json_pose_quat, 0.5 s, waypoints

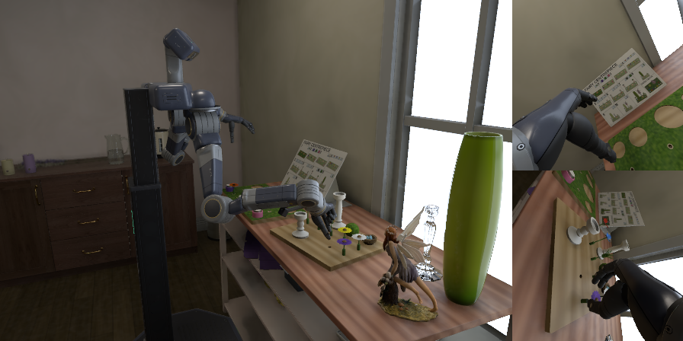R 439 -459 107, 41 -11 -91, 45 89 9, 30, tips 14 24 125, 24 69 125, 6 69 126, -10 40 66, -21 39 59. L 401 299 334, 34 -4 -94, -93 11 -35, 96, tips 15 12 123, 21 -106 124, 4 -106 125, -13 -107 122, -28 -104 102. Base. Camera -206 -1472 638, 35 90 -25, 93 -36 -2
{"right": {"position": [0.439, -0.459, 0.107], "rotation": [0.217, 0.238, 0.947, -0.005], "gripper": 0.030, "thumb": [0.014, 0.024, 0.125], "index": [0.024, 0.069, 0.125], "middle": [0.006, 0.069, 0.126], "ring": [-0.010, 0.040, 0.066], "little": [-0.021, 0.039, 0.059]}, "left": {"position": [0.401, 0.299, 0.334], "rotation": [0.117, -0.654, 0.736, -0.131], "gripper": 0.096, "thumb": [0.015, 0.012, 0.123], "index": [0.021, -0.106, 0.124], "middle": [0.004, -0.106, 0.125], "ring": [-0.013, -0.107, 0.122], "little": [-0.028, -0.104, 0.102]}, "base": [0.000, 0.000, 0.000]}

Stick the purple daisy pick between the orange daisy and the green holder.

{"right": {"position": [0.467, -0.466, 0.060], "rotation": [0.217, 0.238, 0.947, -0.008], "gripper": 0.029, "thumb": [0.015, 0.024, 0.125], "middle": [0.006, 0.070, 0.126]}, "left": {"position": [0.401, 0.300, 0.334]}}
